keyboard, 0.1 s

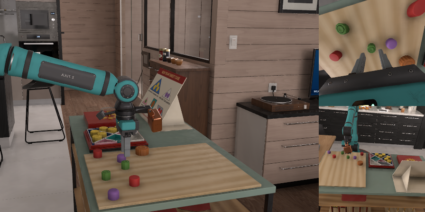R -114 437 1168, 0 100 0, -30 -1 95, 39. Camera 512, 0 23 97, 100 -1 0

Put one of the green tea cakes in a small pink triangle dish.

-
